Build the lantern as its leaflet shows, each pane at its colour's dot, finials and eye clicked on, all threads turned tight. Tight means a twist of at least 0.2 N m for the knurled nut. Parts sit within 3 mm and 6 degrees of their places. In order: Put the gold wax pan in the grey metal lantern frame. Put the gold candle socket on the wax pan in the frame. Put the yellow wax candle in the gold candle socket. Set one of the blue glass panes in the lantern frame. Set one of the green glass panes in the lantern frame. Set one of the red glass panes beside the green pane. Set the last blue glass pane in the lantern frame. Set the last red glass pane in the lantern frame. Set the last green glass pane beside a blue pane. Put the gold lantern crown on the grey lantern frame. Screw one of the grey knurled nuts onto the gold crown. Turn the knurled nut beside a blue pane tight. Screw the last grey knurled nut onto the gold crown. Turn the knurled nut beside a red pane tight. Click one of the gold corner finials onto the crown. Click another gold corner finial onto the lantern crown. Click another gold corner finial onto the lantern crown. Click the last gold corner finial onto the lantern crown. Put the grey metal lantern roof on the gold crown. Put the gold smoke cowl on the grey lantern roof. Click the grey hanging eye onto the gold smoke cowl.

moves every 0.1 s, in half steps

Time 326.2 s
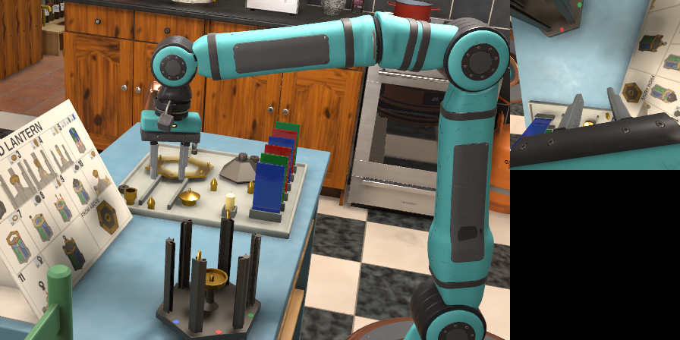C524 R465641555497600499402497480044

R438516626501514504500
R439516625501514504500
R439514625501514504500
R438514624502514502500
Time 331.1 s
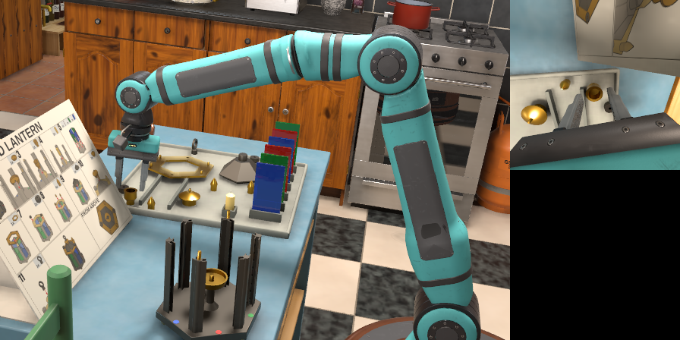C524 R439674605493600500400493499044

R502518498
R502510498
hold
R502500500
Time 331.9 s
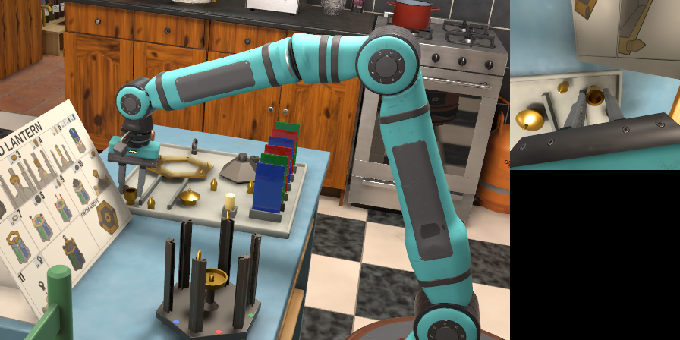C524 R439677605493600500400493499031

hold
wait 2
R502480498
R502458498
R504430496
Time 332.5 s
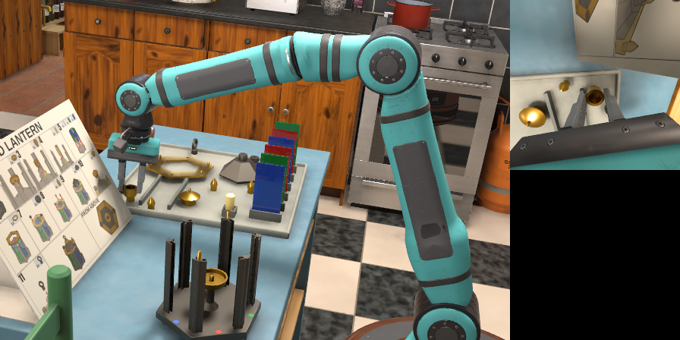C524 R439674605493600500400493499031

R508410488500498500500
R520404462500494500500
R535408434500490500500
R548424409500486500500
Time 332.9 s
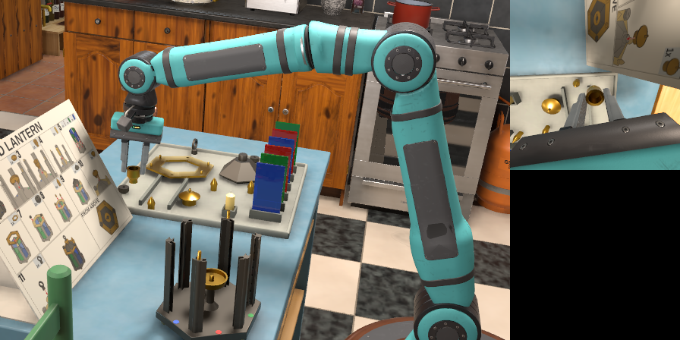C524 R442659598493600500400493495031

R556440396500484500500
R561452387500482500500
R562458385500482500500
R563462382498482500500
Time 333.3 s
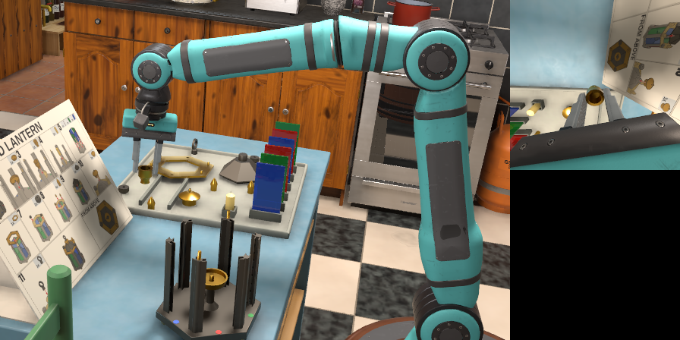C524 R452651580493600500401493485031

R562462383498480500500
R562464382498480500500
R563462382500480500500
R563464383500482500500
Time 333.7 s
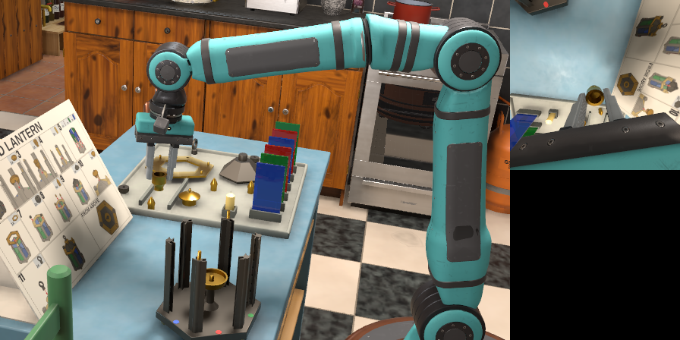C524 R462645560493600499404493474031

R563462382498482500500
R562462382498482499500
R561464383498480499500
R562462384498480499500
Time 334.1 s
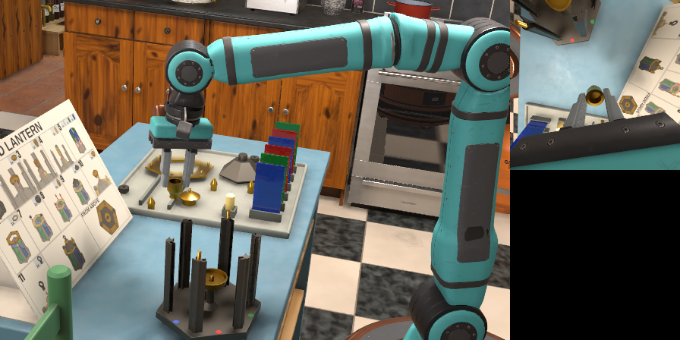C524 R472640541493600498407493464031

R563464382498480499500
R562462383498482499500
R562464383498482499500
R562464383498482499500
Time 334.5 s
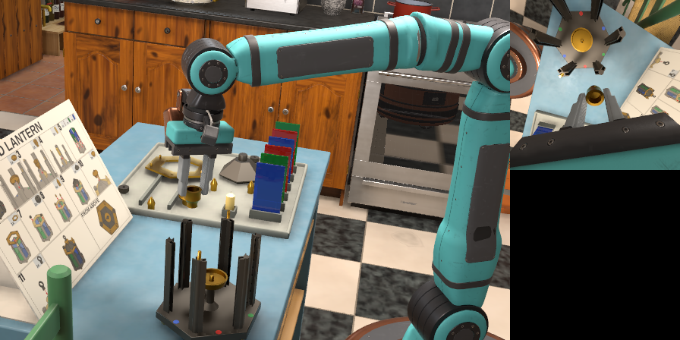C524 R482634521493600497411493454031

R563472384498480499500
R557496390498482499500
R552526401498484499500
R536566433
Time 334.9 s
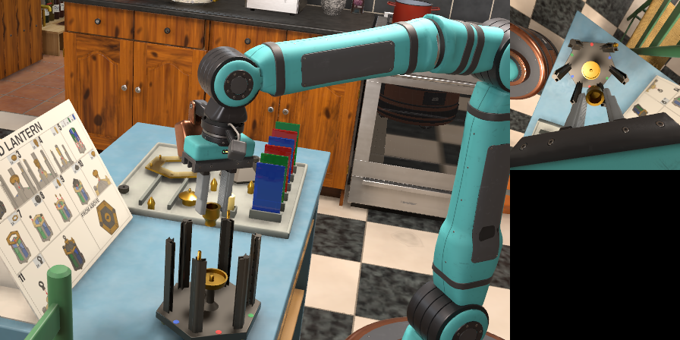C524 R492634503494600497416493446031

R520596465500494500500
R507600490
R503584499
R502558501
